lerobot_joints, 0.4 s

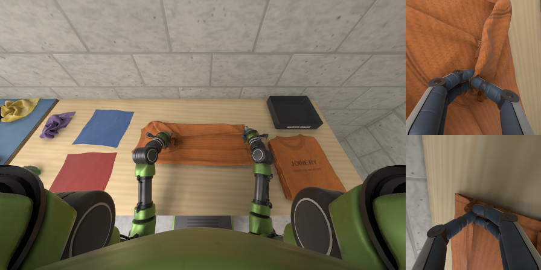R joints 10 -18 123 38 -30 135, 539 -253 32, 66 0 -75, -73 -21 -65, 0, tips 0 -4 141, 12 6 144, -12 7 144. L joints 3 -19 133 27 -52 138, 485 199 44, 49 0 -87, 76 -48 43, 0, tips 0 4 141, 12 -7 144, -12 -8 145. Torso joints 529. Base. Head 0 58. Camera 100 0 721, 53 0 -85, 0 -100 0
{"right_j1.pos": 10.2, "right_j2.pos": -17.7, "right_j3.pos": 122.6, "right_j4.pos": 37.6, "right_j5.pos": -29.9, "right_j6.pos": 135.2, "right_grip.pos": 0, "right_thumb_x.pos": 0.0, "right_thumb_y.pos": -4.2, "right_thumb_z.pos": 140.9, "right_index_x.pos": 11.5, "right_index_y.pos": 6.4, "right_index_z.pos": 144.5, "right_middle_x.pos": -11.5, "right_middle_y.pos": 7.0, "right_middle_z.pos": 144.4, "left_j1.pos": 3.0, "left_j2.pos": -19.2, "left_j3.pos": 133.0, "left_j4.pos": 26.9, "left_j5.pos": -51.5, "left_j6.pos": 138.2, "left_grip.pos": 0, "left_thumb_x.pos": 0.0, "left_thumb_y.pos": 4.0, "left_thumb_z.pos": 141.1, "left_index_x.pos": 11.5, "left_index_y.pos": -7.2, "left_index_z.pos": 144.5, "left_middle_x.pos": -11.5, "left_middle_y.pos": -7.6, "left_middle_z.pos": 144.5, "t1.pos": 529.4, "forward.pos": 0.0, "left.pos": 0.0, "turn_left.pos": 0.0, "pan.pos": 0.0, "tilt.pos": 58.0}

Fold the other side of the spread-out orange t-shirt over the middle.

{"right_j1.pos": 10.4, "right_j2.pos": -18.5, "right_j3.pos": 122.9, "right_j4.pos": 39.1, "right_j5.pos": -29.3, "right_j6.pos": 133.7, "right_grip.pos": 0, "right_thumb_x.pos": 0.0, "right_thumb_y.pos": 7.5, "right_thumb_z.pos": 134.9, "right_index_x.pos": 11.5, "right_index_y.pos": -5.6, "right_index_z.pos": 138.9, "right_middle_x.pos": -11.5, "right_middle_y.pos": -3.9, "right_middle_z.pos": 139.3, "left_j1.pos": 4.2, "left_j2.pos": -20.7, "left_j3.pos": 133.5, "left_j4.pos": 29.4, "left_j5.pos": -51.2, "left_j6.pos": 134.9, "left_grip.pos": 0, "left_thumb_x.pos": 0.0, "left_thumb_y.pos": -6.5, "left_thumb_z.pos": 136.1, "left_index_x.pos": 11.5, "left_index_y.pos": 2.8, "left_index_z.pos": 140.0, "left_middle_x.pos": -11.5, "left_middle_y.pos": 3.4, "left_middle_z.pos": 140.0, "t1.pos": 529.4, "forward.pos": 0.0, "left.pos": 0.0, "turn_left.pos": 0.0, "pan.pos": 0.0, "tilt.pos": 58.0}
